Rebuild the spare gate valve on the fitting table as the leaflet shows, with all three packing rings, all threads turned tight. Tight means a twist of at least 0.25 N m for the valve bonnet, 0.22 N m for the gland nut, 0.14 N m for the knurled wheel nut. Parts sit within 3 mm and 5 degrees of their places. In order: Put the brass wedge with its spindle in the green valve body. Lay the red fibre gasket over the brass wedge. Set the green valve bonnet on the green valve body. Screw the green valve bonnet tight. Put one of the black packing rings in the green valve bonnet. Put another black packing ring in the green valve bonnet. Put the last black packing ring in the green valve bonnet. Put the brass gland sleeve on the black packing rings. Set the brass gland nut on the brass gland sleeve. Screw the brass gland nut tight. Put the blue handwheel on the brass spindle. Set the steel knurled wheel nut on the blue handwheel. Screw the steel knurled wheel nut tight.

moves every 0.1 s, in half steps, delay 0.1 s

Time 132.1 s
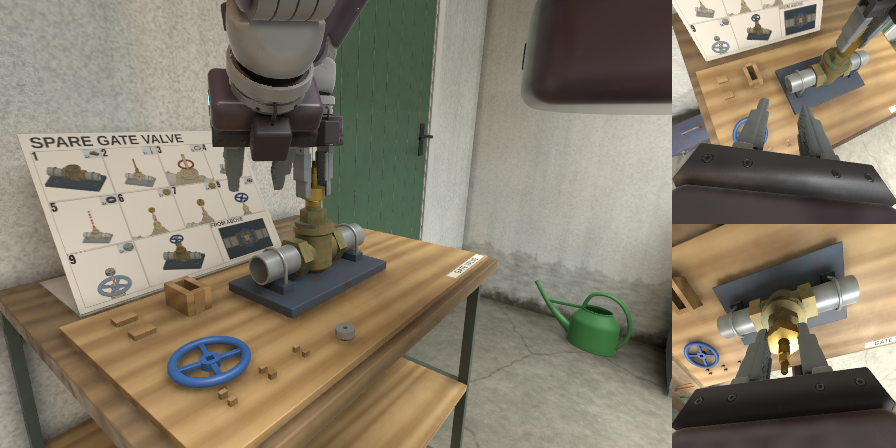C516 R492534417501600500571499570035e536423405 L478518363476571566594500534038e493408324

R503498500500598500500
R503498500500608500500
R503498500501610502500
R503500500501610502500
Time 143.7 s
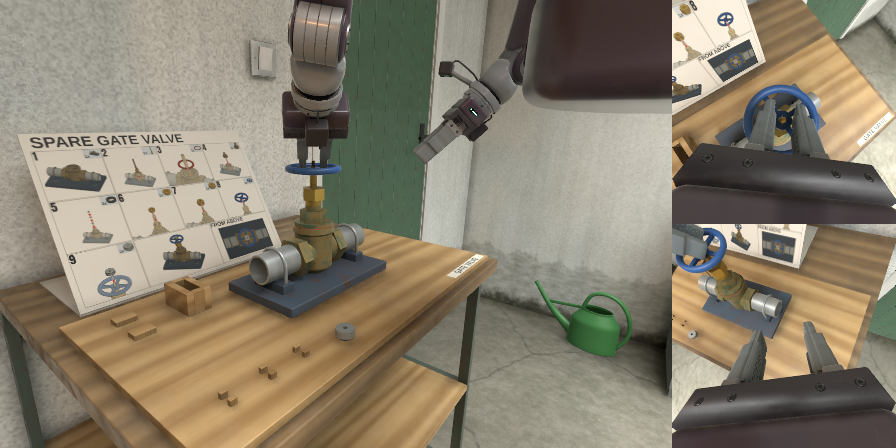C516 R541519442431572508512500599048e591412417 L491520418493574566599499512024e510412360

hold
hold
L500502497499500498512
hold
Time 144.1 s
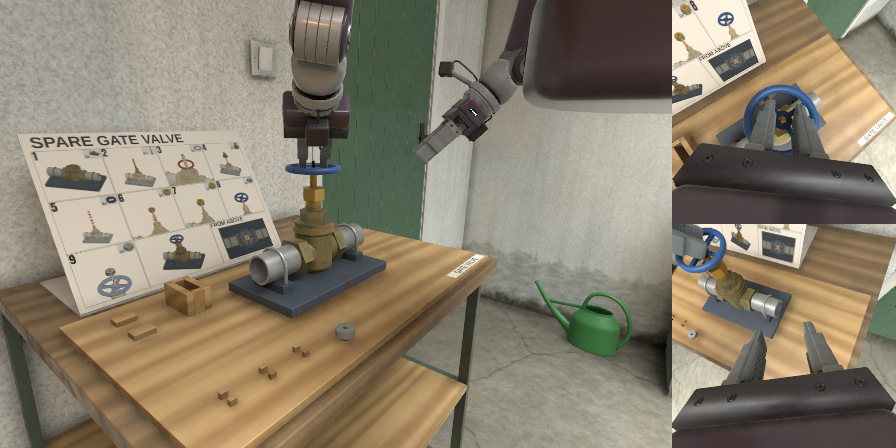C516 R541519442431572508512500599048e591412417 L491520418492575566599500512024e510412360

L502500499500500500500
hold
L502494496
L502480487
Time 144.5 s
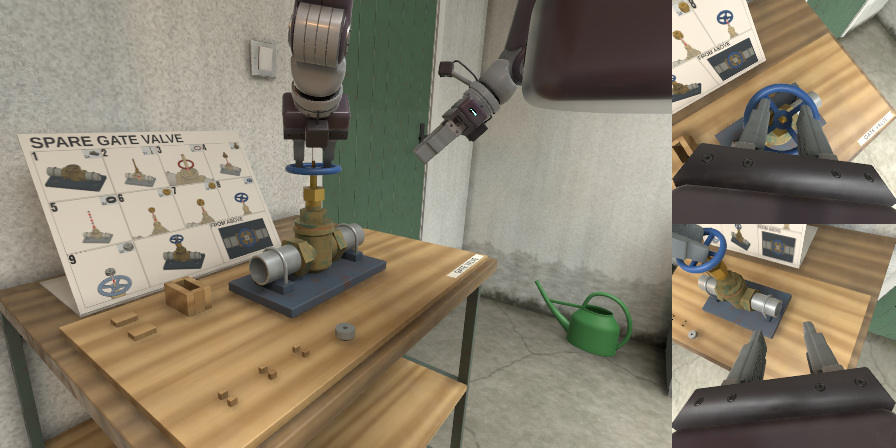C516 R541519442431572508512500599048e591412417 L491521418493575566599499512036e510412361

L503462473
L508448454499500498500
L513446439496502495508
L517464440490502485500
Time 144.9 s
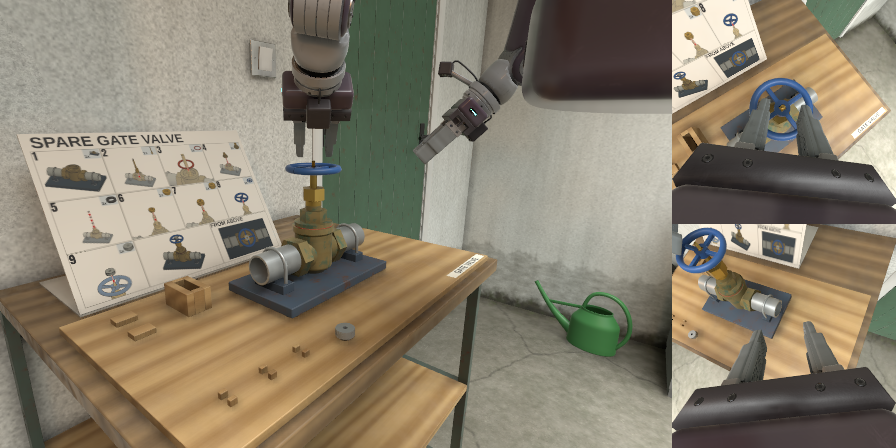C516 R541519442431572508512500599048e591412417 L492512412493575565599499512036e512405356

L519484449482502473500
L519496452477502470500
L519500452474504470500
L521502448472504471500
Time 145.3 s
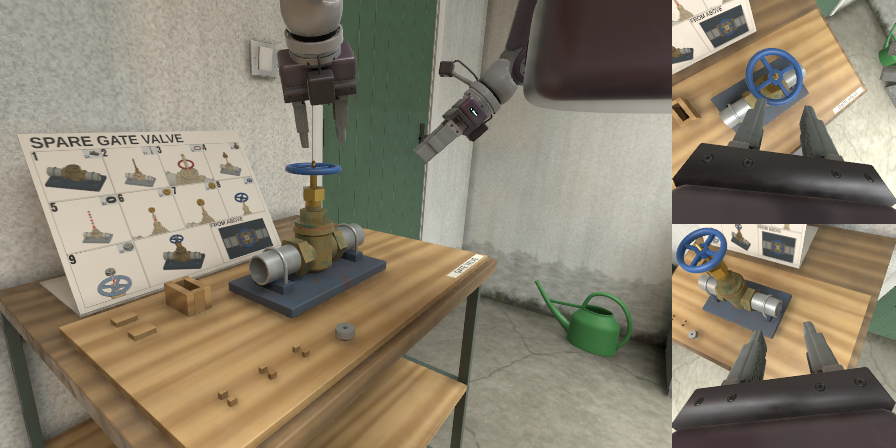C516 R541519442431572508512500599048e591412417 L496509401508583555598483512044e510397351

L523504441471504472500
L523508438471504475500
L523516438468506478500
L522530439466508479500
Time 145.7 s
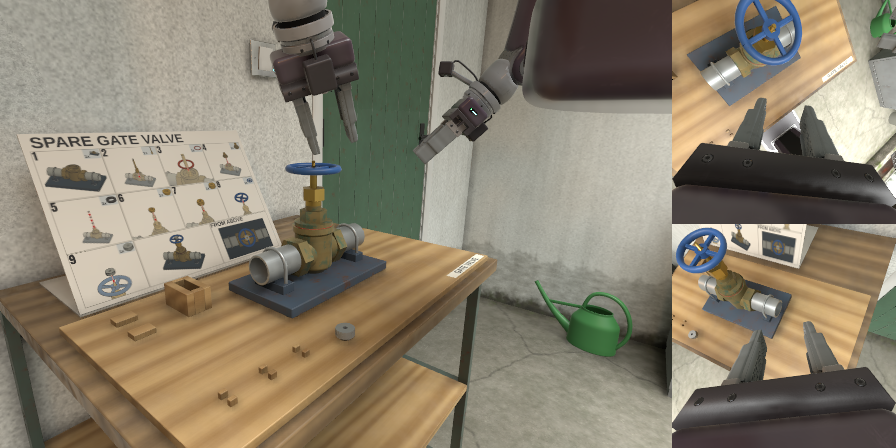C516 R541519441431572508512500599048e591412417 L501510389525589537593467514044e506394350

L520544441465508480500
L518558445464510486500
L517570449465512490500
L515584453466514497500
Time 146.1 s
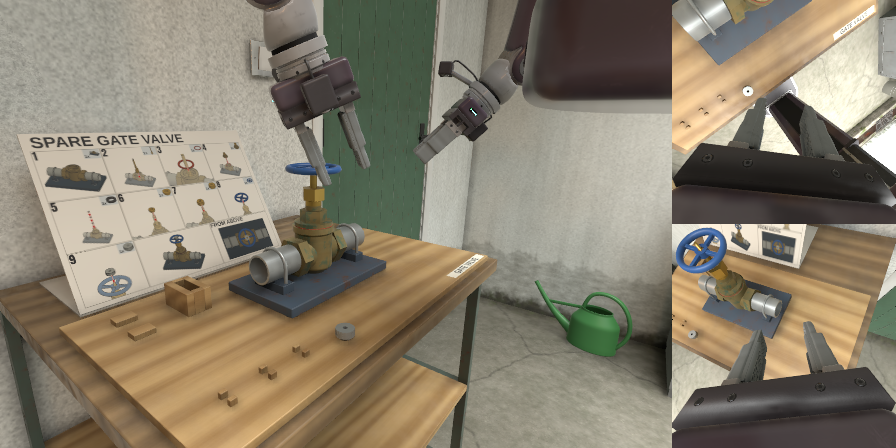C516 R541519442431572508512500599048e591412417 L505520378539591513590460517044e500400354

L512596458470518508500
L505602466479520518500
L500602476491522526500
L500590484503520531500
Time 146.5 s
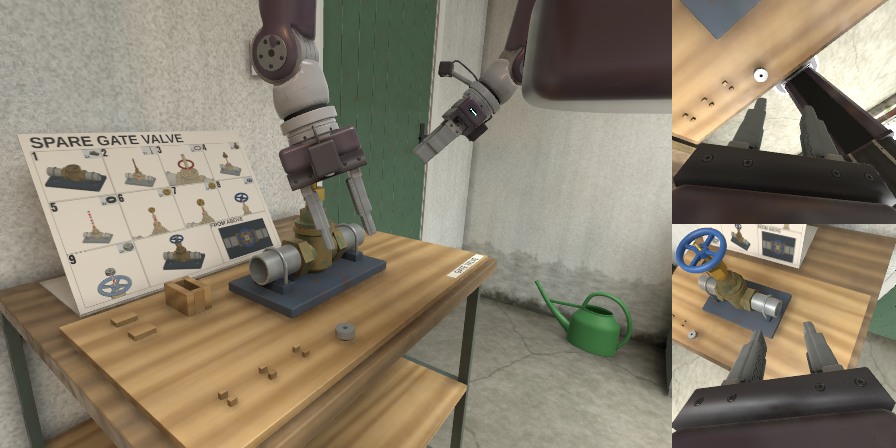C516 R541519442431572508512500599048e591412417 L506541370533594490594468513044e496416365

L496574493510518533500
L493556495512514529500
L493542495512512526500
L495530494511510522500
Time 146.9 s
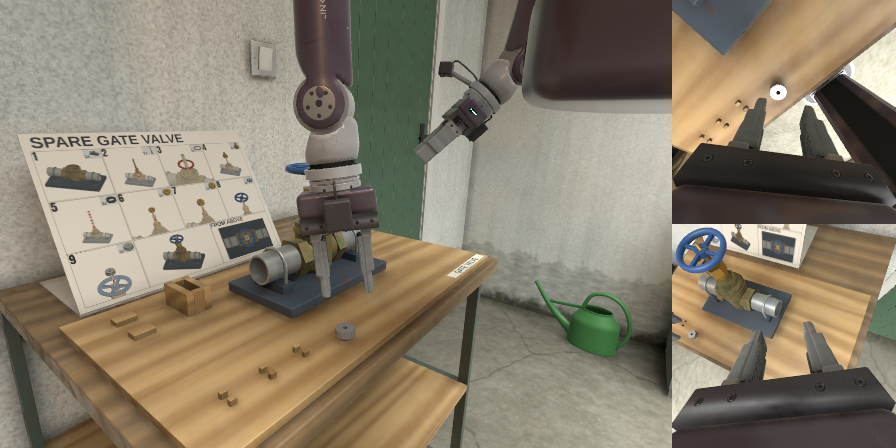C516 R541519442431572508512500599048e591412417 L505556369512599493599488499044e500428370

L498522494510508518500
L500514494506504510500
L502506496504502505500
hold
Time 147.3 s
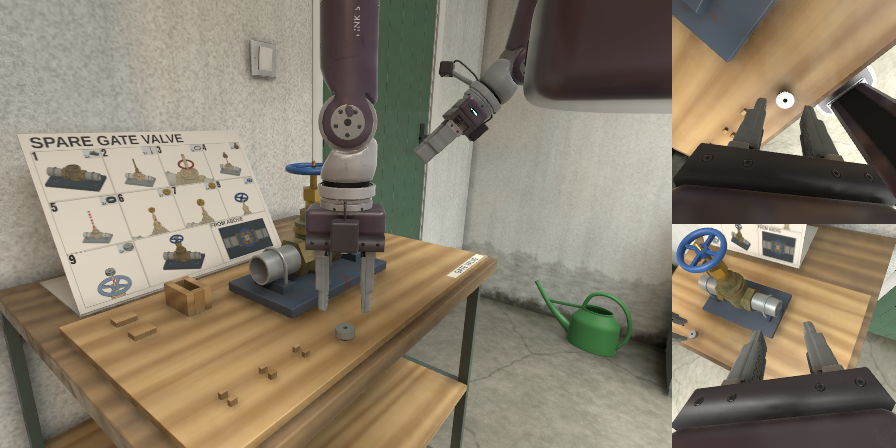C516 R541519441431572508512500599048e591412417 L505560368500600499600500494044e509433363

hold
hold
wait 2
L505500496
hold
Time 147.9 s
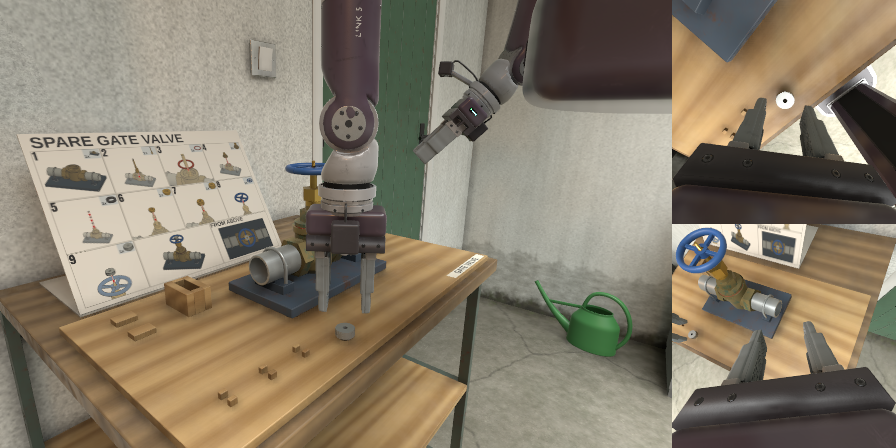C516 R541519442431572508512500599048e591412417 L505561368500600499600500494044e509434362

hold
hold
L502516499
L500536500
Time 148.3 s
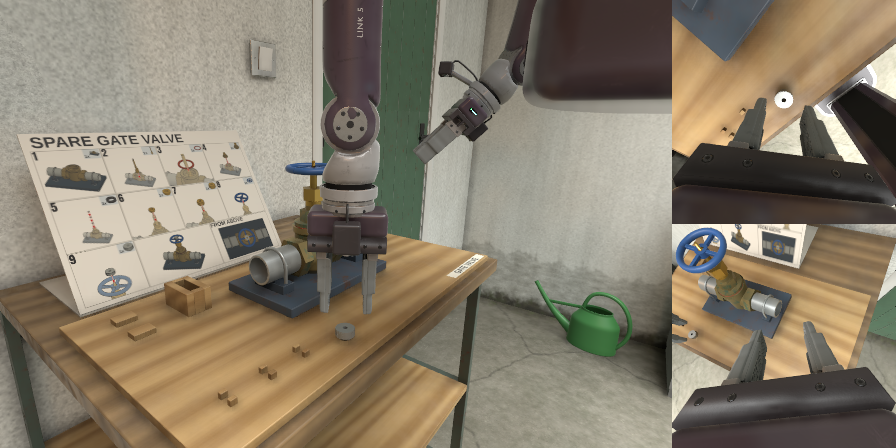C516 R541519442431572508512500599048e591412417 L505561368500600499600500494044e510434362

L500542500
L501538502
L503522500
L502506499
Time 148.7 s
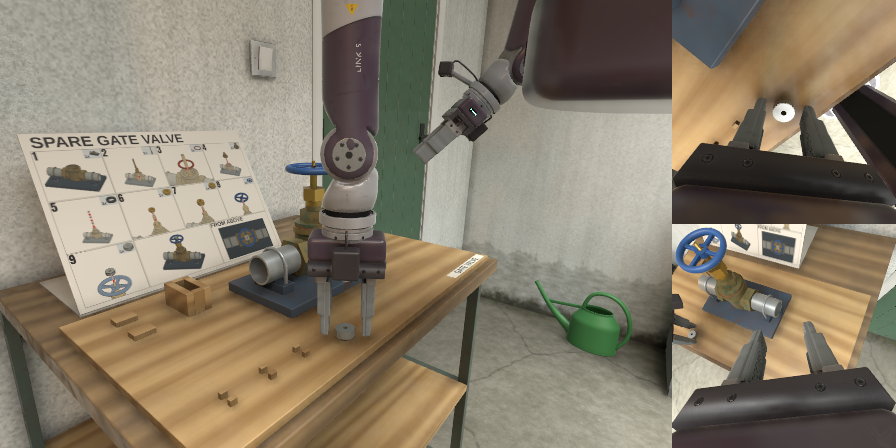C516 R541519442431572508512500599048e591412417 L505570368501600499600499494044e510442362

hold
L500498497500500500469
hold
hold
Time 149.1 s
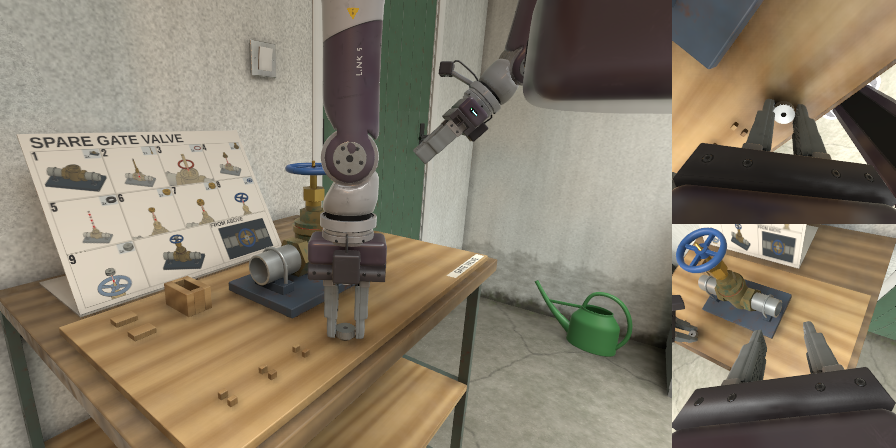C516 R541519442431572508512500599048e591412417 L505570368501600499600499494025e510443362

L500498500
hold
hold
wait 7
Le494498511
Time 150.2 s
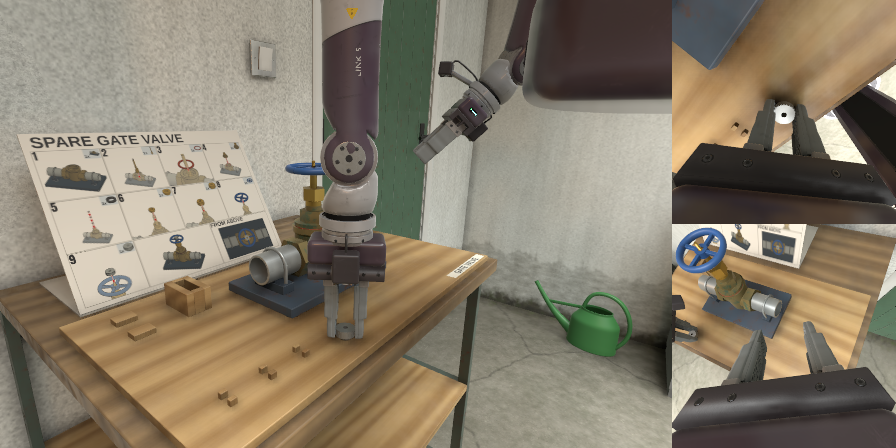C516 R541519442431572508512500599048e591412417 L505570368501600499600499494025e510443362

Le502500499
Le502502499
L500498497e502500499
Le500502503
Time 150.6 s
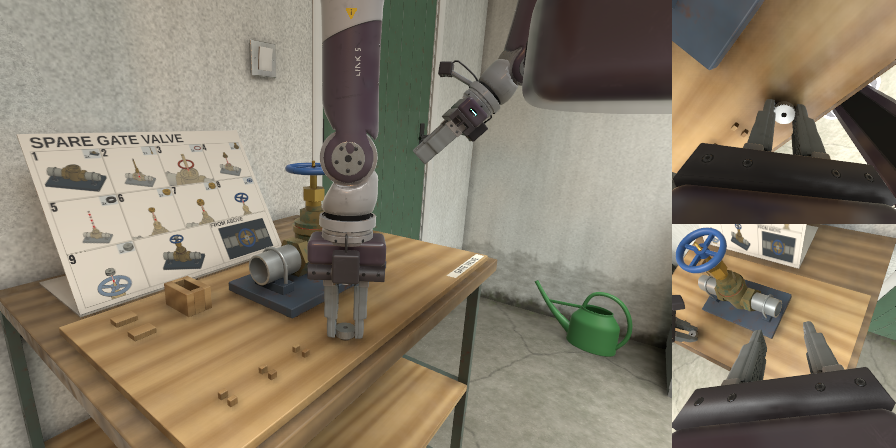C516 R541519442431572508512500599048e591412417 L505570368500600499600499494025e510443362

Le500502500
Le500502500
Le500502503
Le501502502
Le500498503
L502480499
L502458499
L500434506
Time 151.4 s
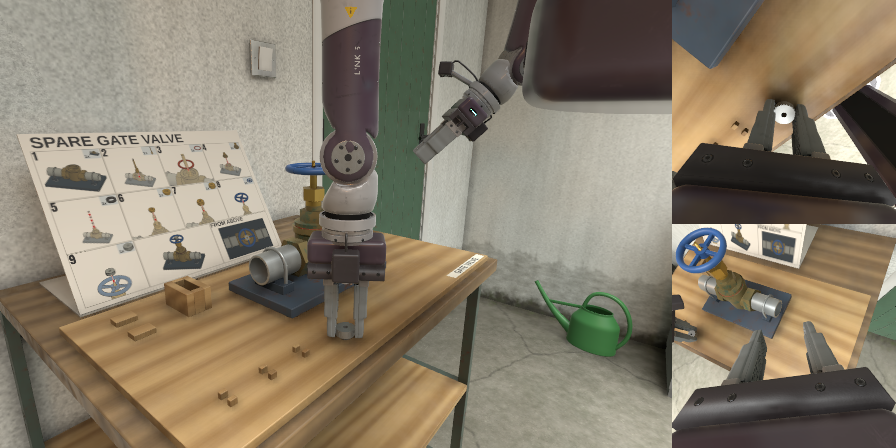C516 R541519442431572508512500599048e591412417 L505569368500600499600500494025e510442362

L496416511
L496402517
L495398522
L495402525
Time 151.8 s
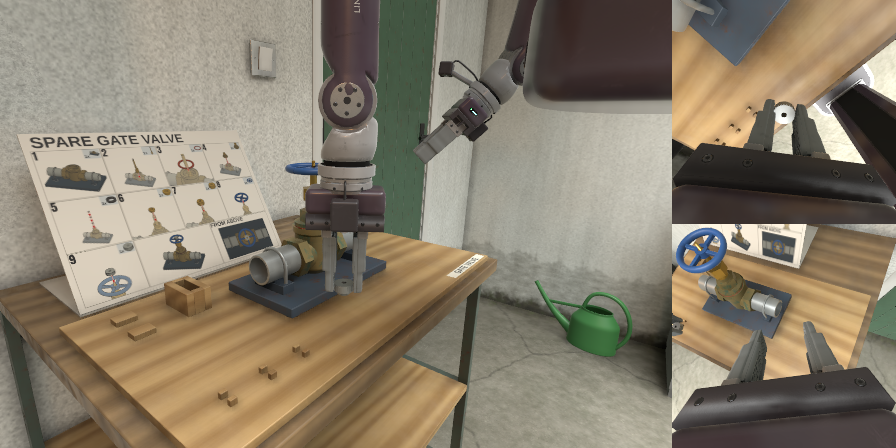C516 R541519442431572508512500599048e591412417 L504552371500600500600500494025e509425364

L495410525
L494412526
Re500500500 L492406533e532424473
L486404549497498500500e543436461
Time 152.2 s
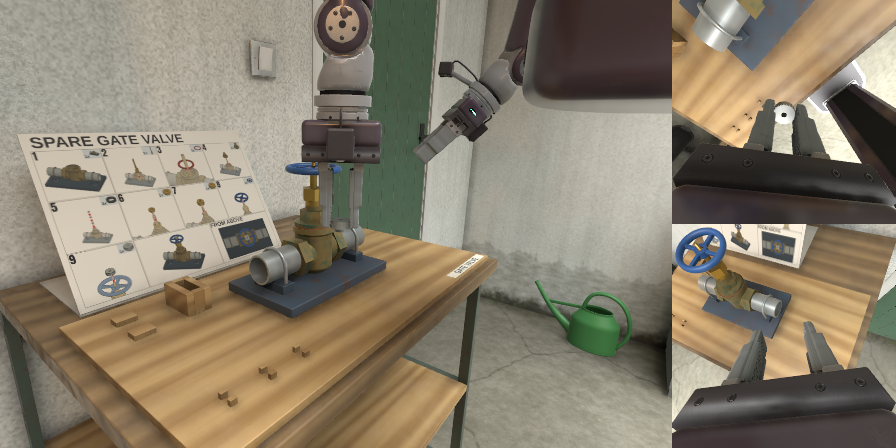C516 R541519442431572508512500599048e591411417 L502532377500600500600500494025e508405369

L481408561
L468414580
L469446596
L471476601
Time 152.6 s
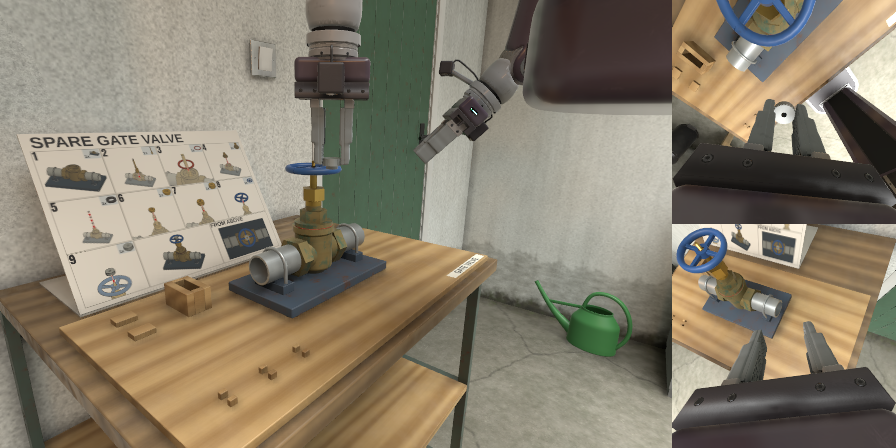C516 R541519441431571508512500599048e591412417 L499514390500600499600500495025e516395363

L473494600
L478506585
L483508563
L490506538
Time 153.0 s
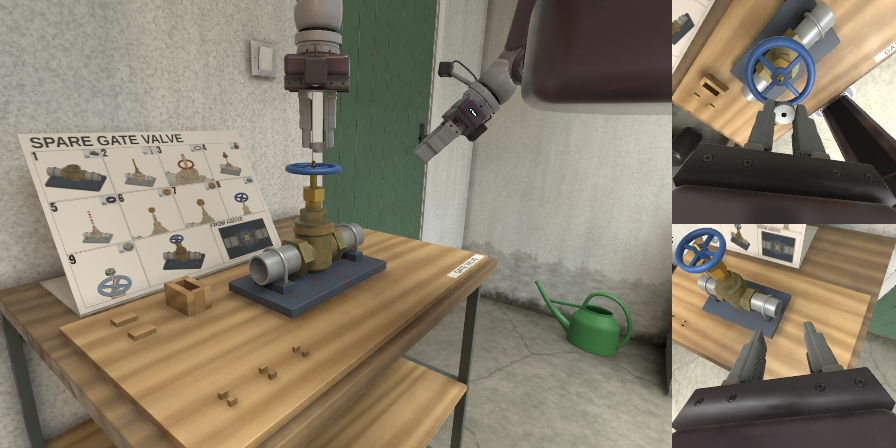C516 R541519442431572508512500599048e591412417 L493512411501600498600499495025e515403370

L497502515
hold
hold
hold
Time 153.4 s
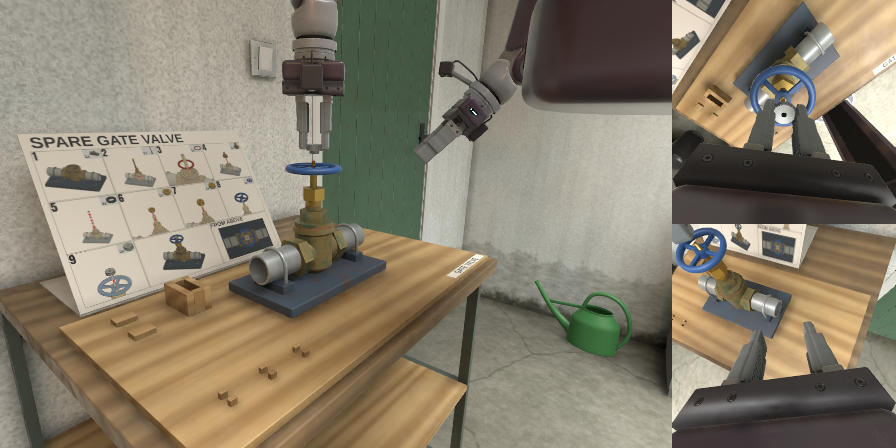C516 R541519442431572508512500599048e591412417 L492513416500600499600500495025e515406373

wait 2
L497500497
hold
L500498497
hold
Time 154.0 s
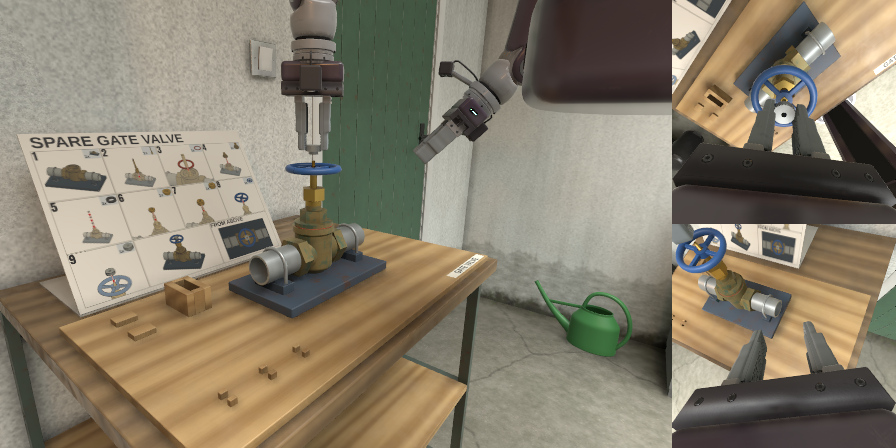C516 R541519442431572508512500599048e591412417 L491514416500600499600500495025e514407373

hold
L500506497
L502514499
L500520500
L500520500
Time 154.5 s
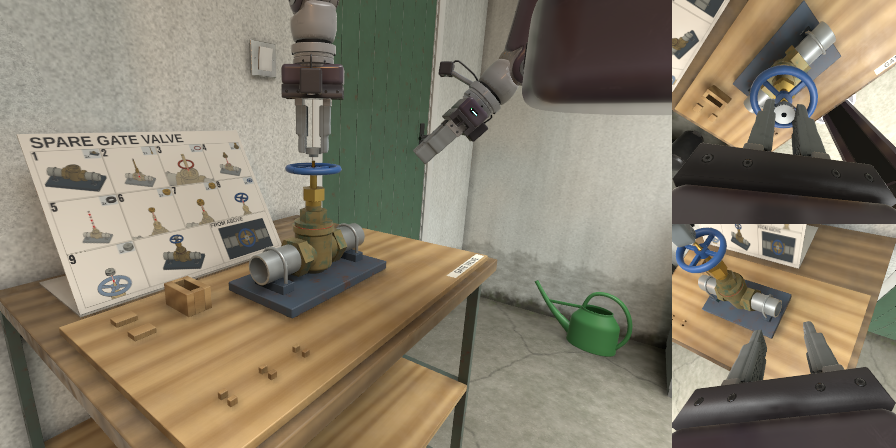C516 R541519442431572508512500599048e591412417 L491515416500600499600500495025e514408373

L500514497
L502508496501506502500
L500504497500544500500
L500504497500584500500
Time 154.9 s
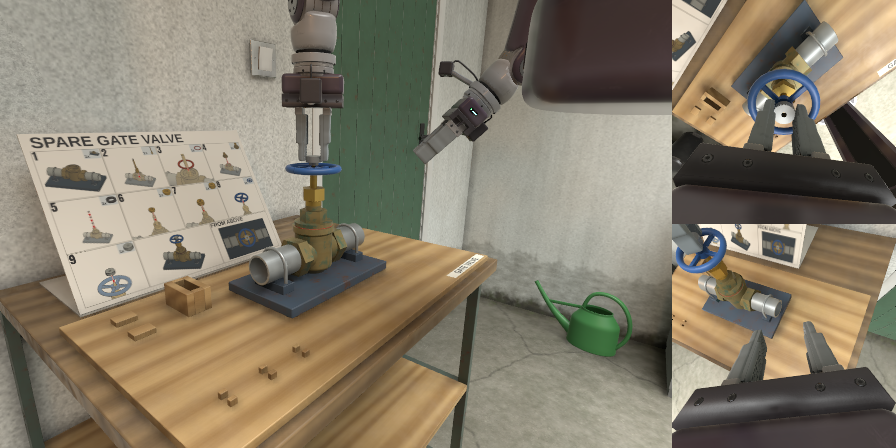C516 R541519442431572508512500599048e591412417 L491518416500600499600500494025e514410374

L500504497500604500500
L500504497500608500500
L500504497500610500500
L502504496500610500500
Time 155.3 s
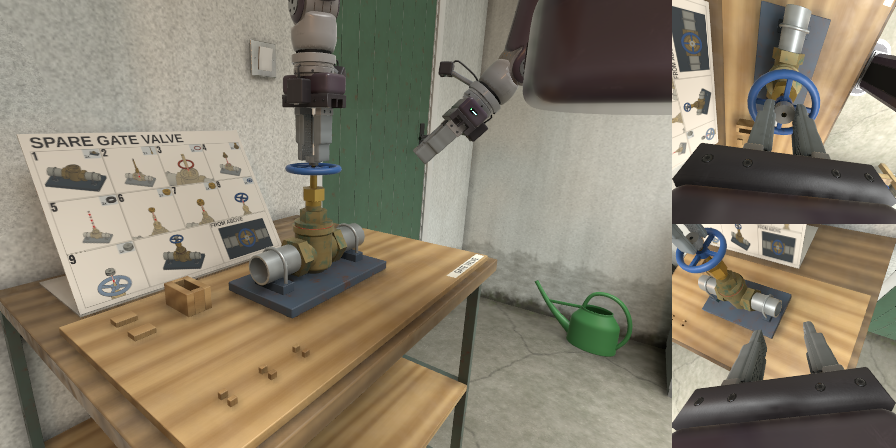C516 R541519442431572508512500599048e591412417 L491518416500600499574499432025e514410375

L502504496500610500500
L500504497499610498500
L500504497499610498500
L502504496500610500500
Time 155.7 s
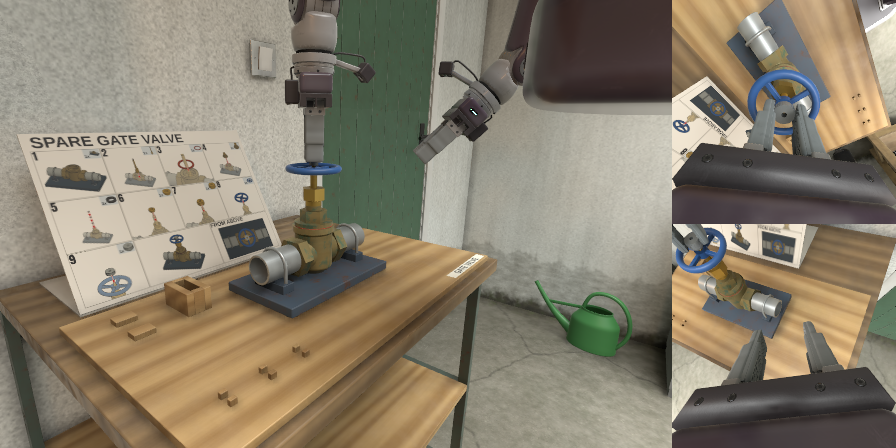C516 R541519442431572508512500599048e591412417 L491518416500600499503499400025e513410375

L502504496500610500500
L502504496500610500500
L502504496499610498500
L502504496499610498500
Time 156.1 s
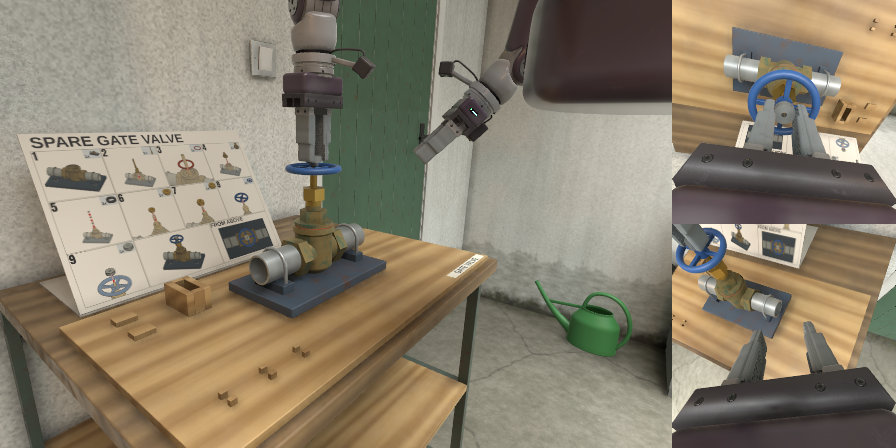C516 R541519442431572508512500599048e591412417 L491518416500600499431500428025e513410375

L502504496500610500500
L502504496500610500500
L502504496500610500500
L500504497500610500500
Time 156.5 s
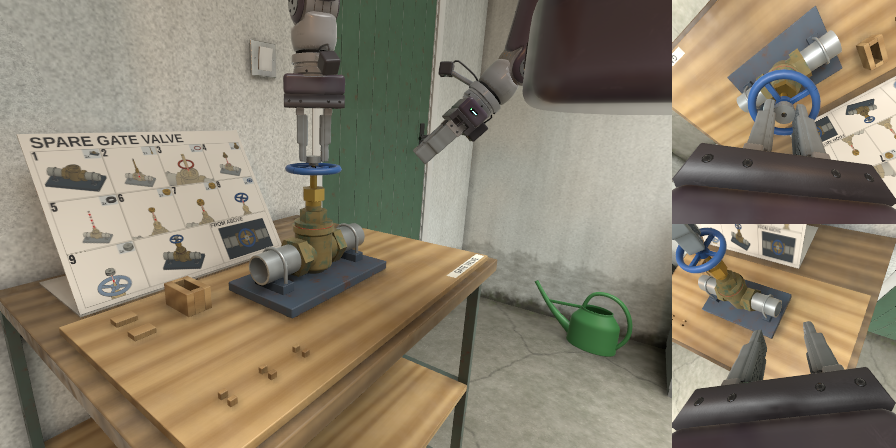C516 R541519442431572508512500599048e591412417 L491518416500600499400500498025e513410375

L500504497500608500500
L502504496500608500500
L502506496500610500500
L500506497500610500500
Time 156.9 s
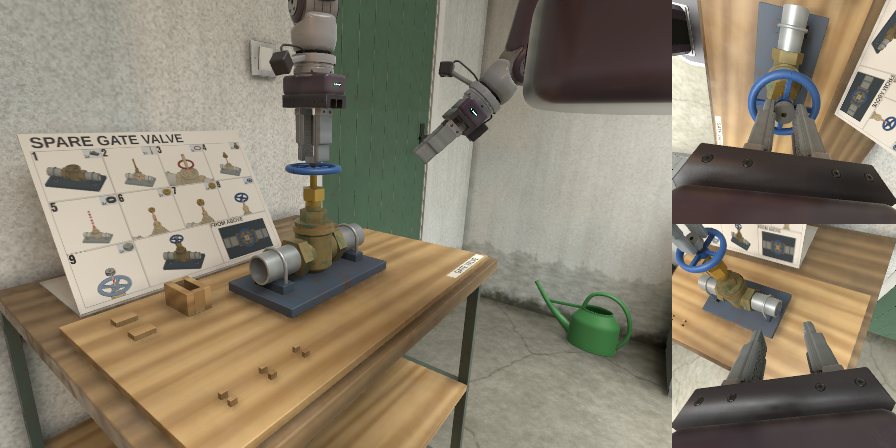C516 R541519442431572508512500599048e591412417 L491518416500600499428500570025e513410375

L500506497500610500500
L500506497500610500500
L500506497500610500500
L500506497500602500500
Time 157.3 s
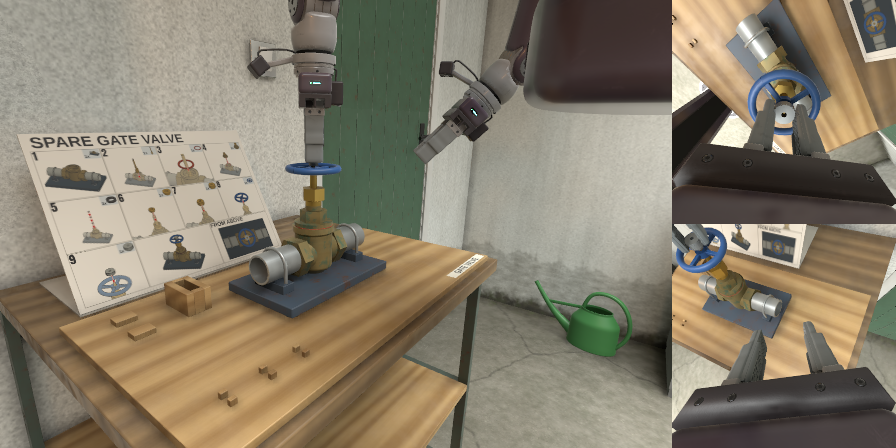C516 R541519442431571508512500599048e591412417 L491518416500600499500501600025e513410375

L500506497500566500500
L500506497500526500500
hold
hold
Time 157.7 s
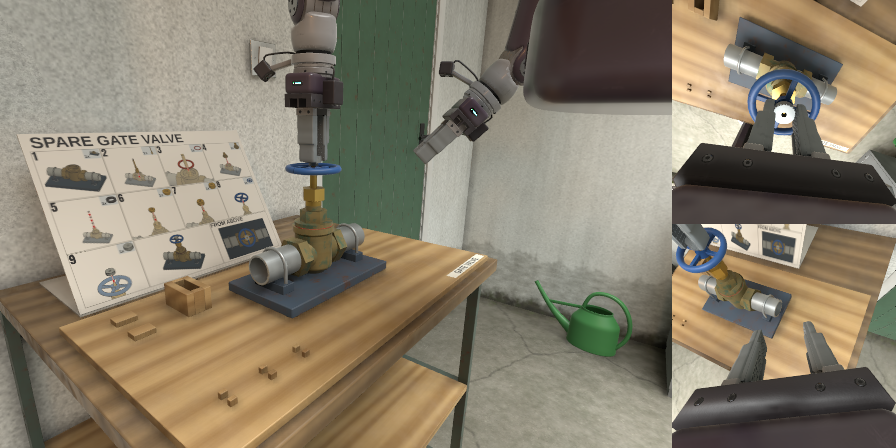C516 R541519442431571508512500599048e591412417 L491518416500600499546500589025e513410375

L500506497500500500511
hold
hold
hold
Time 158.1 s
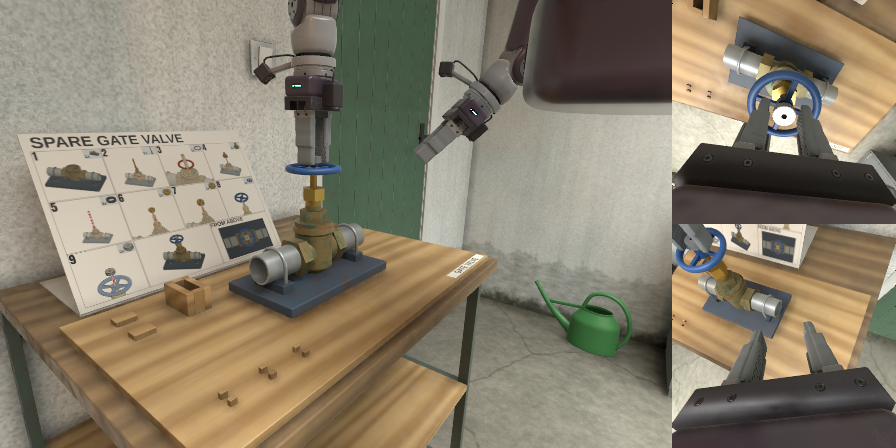C516 R541519442431572508512500599048e591412417 L491519416500600499547501589036e513410375

L502496496500494500500
L502496496500458500500
R500498497 L500498497500418500500
L500498497500396500500
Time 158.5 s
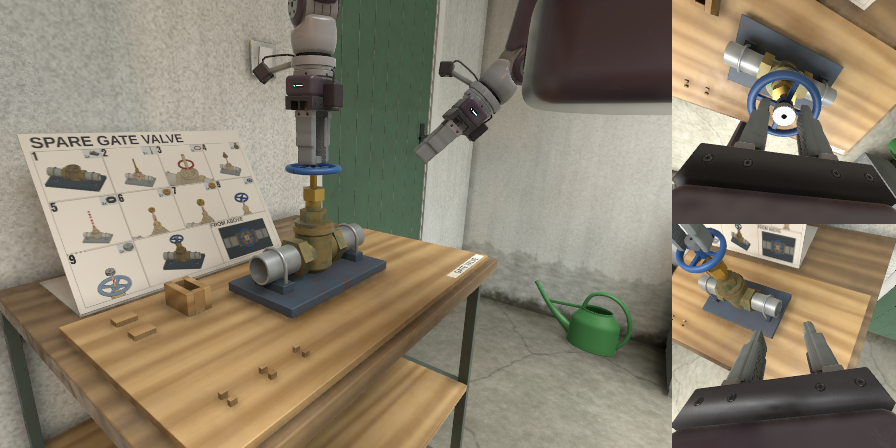C516 R541519442431572508512500599048e591412417 L491519416500600499536501593036e513410375

L500498497500392500500
L500498497501392502500
L500498497500392500500
L502498496500394500500
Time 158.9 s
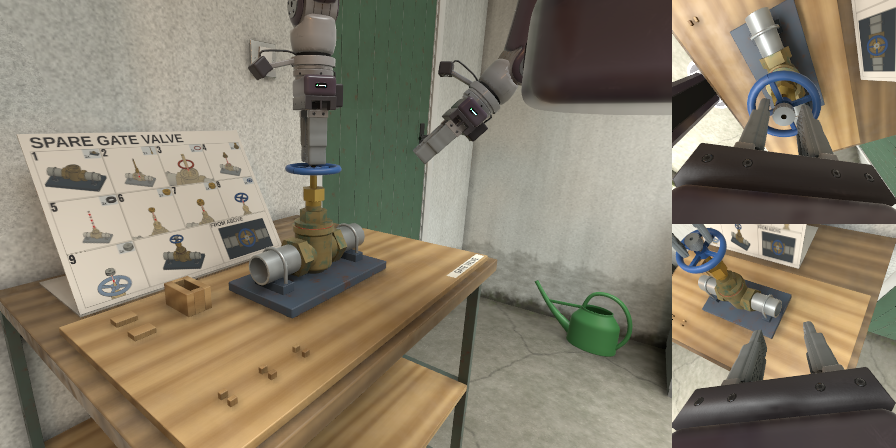C516 R541519442431572508512500599048e591412417 L491519416500600500460500592036e513410375

L500498497500394500500
L502500499500392500500
L500498497500392500500
L500498497500394500500
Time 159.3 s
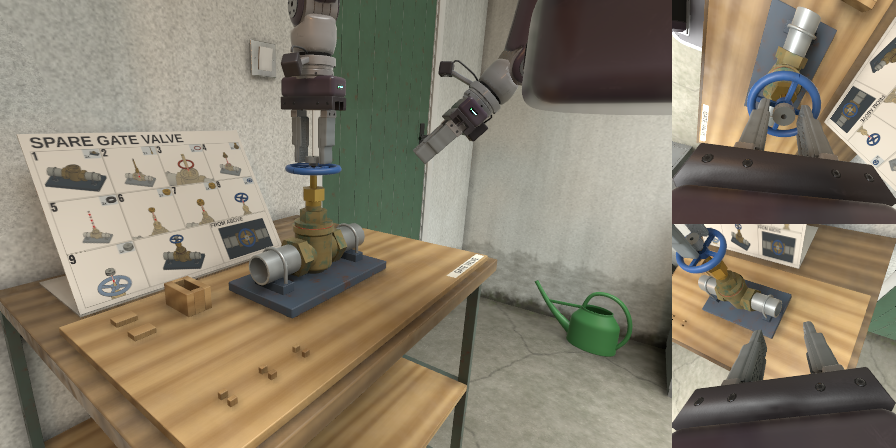C516 R541519442431572508512500599048e591412417 L491519416500600499407500537036e513410375

L500498497500394500500
L502498499500392500500
L502498499500392500500
L500498497500392500500
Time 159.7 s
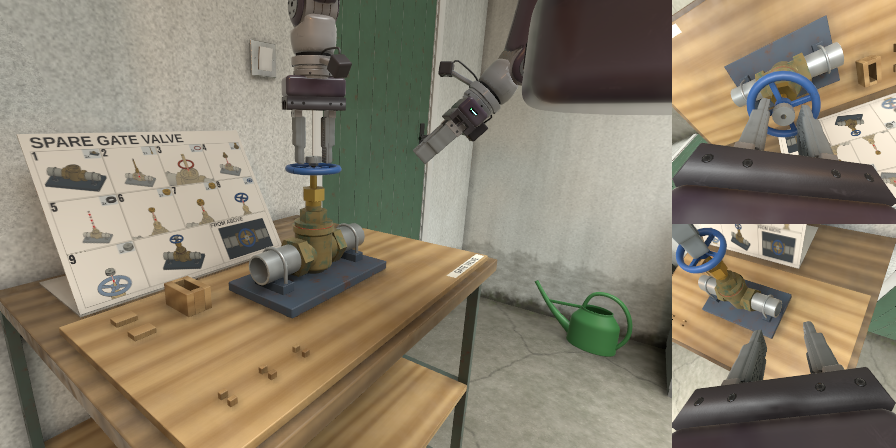C516 R541519442431572508512500599048e591412417 L491519416500600499408500461036e513410375

L502498496500394500500
L500498497500394500500
L500498497500392500500
L500498497501392502500
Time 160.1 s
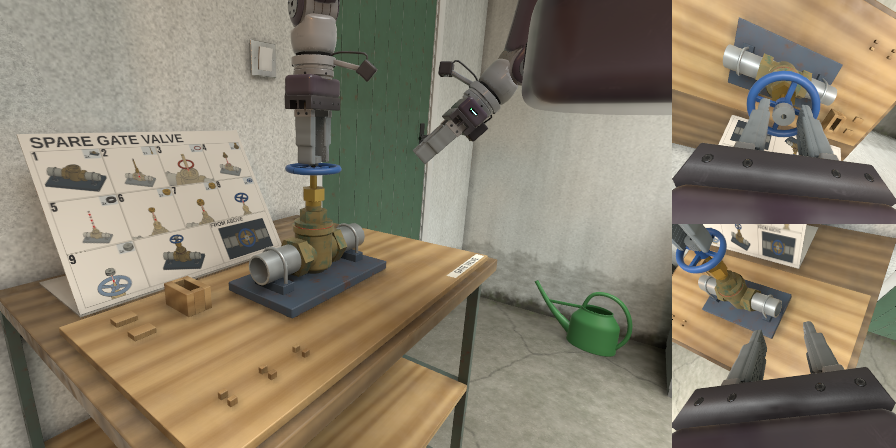C516 R541519442431572508512500599048e591412417 L491519416500600499463499407036e513410375

L500498497501392502500
L502498499500394500500
L500498497500394500500
L500498497500392500500
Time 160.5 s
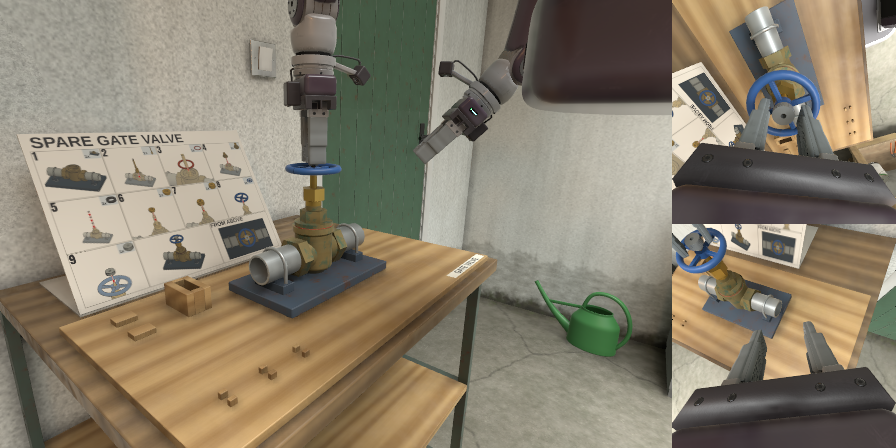C516 R541519442431572508512500599048e591412417 L491519416500600499540499408036e513410375

L500498497501392502500
L502498499501394502500
L503498497500400500500
L500498497500436500500
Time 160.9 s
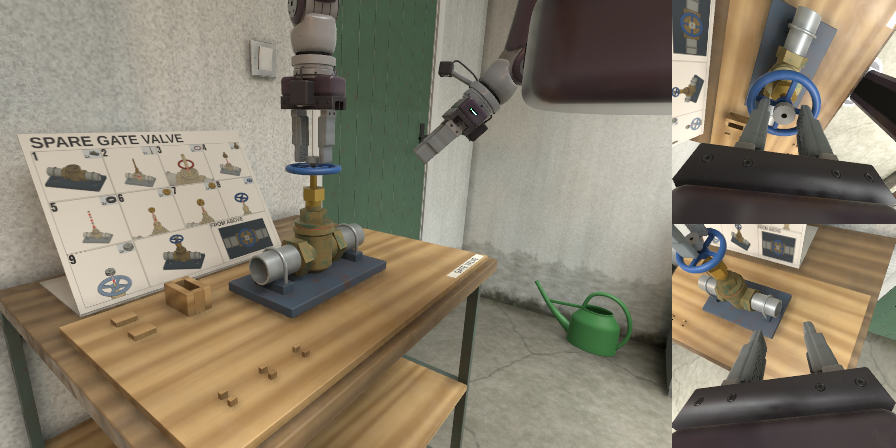C516 R541519442431572508512500599048e591412417 L491519416500600499593500463036e514410374

L500498497500476500500
hold
L500500497500500500477
hold
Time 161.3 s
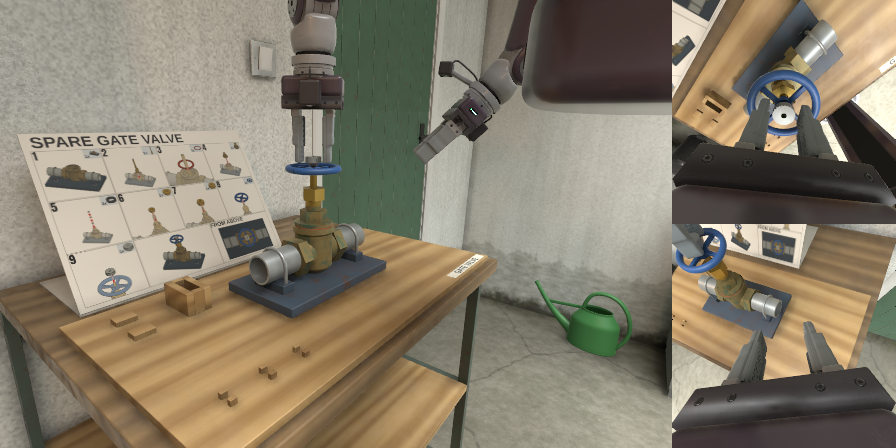C516 R541519442431572508512500599048e591412417 L491519416500600499600500491036e513410374

hold
hold
L500498497500508500500
L500500497500544500500
L500500497500584500500
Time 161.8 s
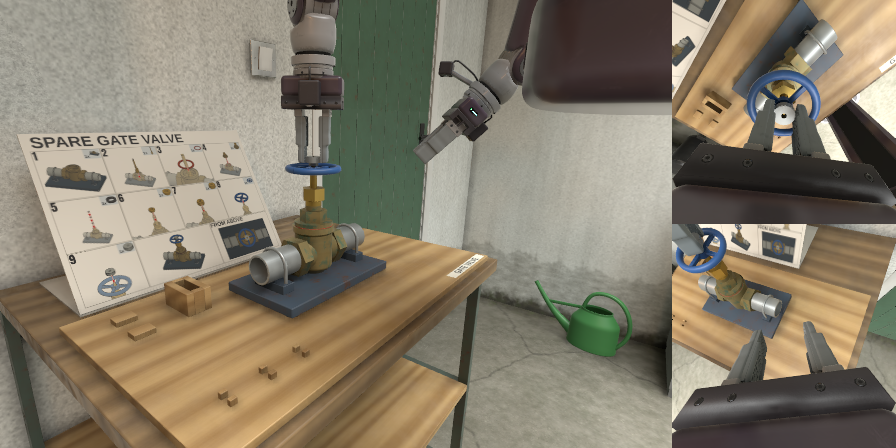C516 R541519442431572508512500599048e591412417 L491519416500600499599499489025e513410374

L502500496500604500500
L500500497500608500500
L500500497500606500500
L500500497500606500500
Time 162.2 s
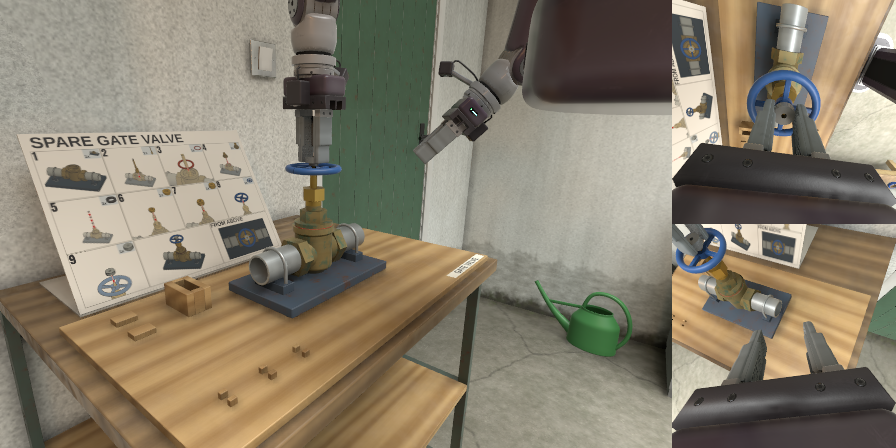C516 R541519442431572508512500599048e591412417 L491519416500600499570499429025e514410374

L500500497500608500500
L500500497500608500500
L500500497499608498500
L500500497499608498500
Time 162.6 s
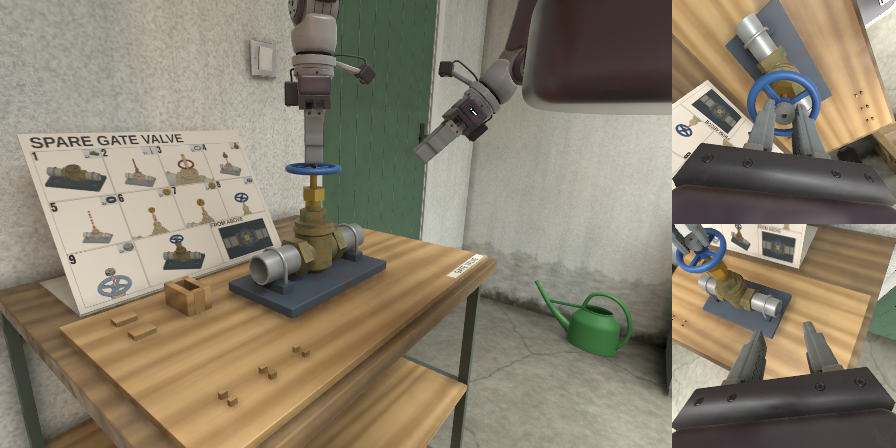C516 R541519442431572508512500599048e591412417 L491519416500600499499499400025e514410374

L500500497500606500500
L502500496500606500500
L500500497500608500500
L500500497499608498500
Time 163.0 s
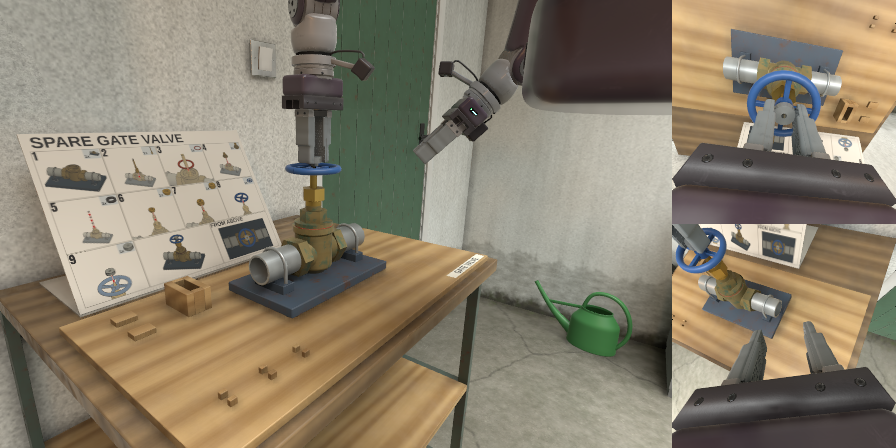C516 R541519442431572508512500599048e591412417 L491519416500600499429499430025e514410374

L500500497499608498500
L502500496500608500500
L502500496500606500500
L500500497500606500500
